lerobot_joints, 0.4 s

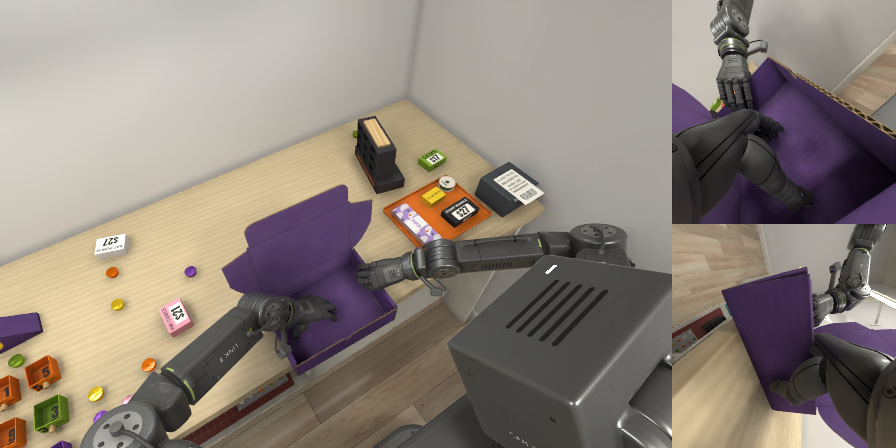R joints 42 62 -72 118 52 -19 -39, 472 -130 29, 64 12 -76, 1 99 17, 5, tips 15 31 104, 18 47 104, 3 49 105, -10 50 102, -23 52 93. L joints 77 39 -102 101 -79 39 137, 441 40 13, 1 -3 -100, 6 100 -3, 81, tips 13 8 103, 18 -89 104, 2 -90 105, -11 -90 102, -23 -88 86. Torso joints 739. Base. Camera 102 183 865, 53 -32 -79, -54 -84 -2
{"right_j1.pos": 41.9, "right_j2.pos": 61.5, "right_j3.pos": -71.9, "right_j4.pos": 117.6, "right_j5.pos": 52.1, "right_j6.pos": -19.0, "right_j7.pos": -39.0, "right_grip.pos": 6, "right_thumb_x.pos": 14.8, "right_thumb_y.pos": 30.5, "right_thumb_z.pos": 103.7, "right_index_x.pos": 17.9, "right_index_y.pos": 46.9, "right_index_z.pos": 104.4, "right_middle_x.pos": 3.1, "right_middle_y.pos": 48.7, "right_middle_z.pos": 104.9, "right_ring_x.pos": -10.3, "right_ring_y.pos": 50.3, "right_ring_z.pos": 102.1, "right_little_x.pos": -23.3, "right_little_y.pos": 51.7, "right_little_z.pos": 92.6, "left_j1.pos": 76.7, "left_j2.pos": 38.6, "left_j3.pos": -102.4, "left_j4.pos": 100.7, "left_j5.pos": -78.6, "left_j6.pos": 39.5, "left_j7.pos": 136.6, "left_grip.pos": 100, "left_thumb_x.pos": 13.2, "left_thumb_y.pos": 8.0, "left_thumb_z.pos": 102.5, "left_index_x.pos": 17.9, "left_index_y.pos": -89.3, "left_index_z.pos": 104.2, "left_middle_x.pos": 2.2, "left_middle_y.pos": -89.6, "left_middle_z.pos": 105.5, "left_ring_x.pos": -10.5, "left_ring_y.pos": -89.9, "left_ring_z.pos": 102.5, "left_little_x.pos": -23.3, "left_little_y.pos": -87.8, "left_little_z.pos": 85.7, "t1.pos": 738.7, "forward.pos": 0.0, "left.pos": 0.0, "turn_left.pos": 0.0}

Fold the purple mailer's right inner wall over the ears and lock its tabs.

{"right_j1.pos": 40.7, "right_j2.pos": 61.0, "right_j3.pos": -72.3, "right_j4.pos": 116.1, "right_j5.pos": 51.3, "right_j6.pos": -17.0, "right_j7.pos": -39.6, "right_grip.pos": 4, "right_thumb_x.pos": 15.6, "right_thumb_y.pos": 29.7, "right_thumb_z.pos": 104.1, "right_index_x.pos": 18.1, "right_index_y.pos": 47.8, "right_index_z.pos": 104.4, "right_middle_x.pos": 3.0, "right_middle_y.pos": 49.6, "right_middle_z.pos": 105.0, "right_ring_x.pos": -10.4, "right_ring_y.pos": 51.0, "right_ring_z.pos": 101.9, "right_little_x.pos": -23.0, "right_little_y.pos": 52.4, "right_little_z.pos": 92.7, "left_j1.pos": 76.8, "left_j2.pos": 36.8, "left_j3.pos": -104.0, "left_j4.pos": 99.0, "left_j5.pos": -80.1, "left_j6.pos": 40.6, "left_j7.pos": 138.4, "left_grip.pos": 86, "left_thumb_x.pos": 14.7, "left_thumb_y.pos": 5.9, "left_thumb_z.pos": 103.5, "left_index_x.pos": 17.8, "left_index_y.pos": -89.3, "left_index_z.pos": 104.5, "left_middle_x.pos": 2.4, "left_middle_y.pos": -82.7, "left_middle_z.pos": 108.5, "left_ring_x.pos": -10.5, "left_ring_y.pos": -89.8, "left_ring_z.pos": 102.5, "left_little_x.pos": -23.3, "left_little_y.pos": -88.2, "left_little_z.pos": 86.1, "t1.pos": 736.6, "forward.pos": 0.0, "left.pos": 0.0, "turn_left.pos": 0.0}
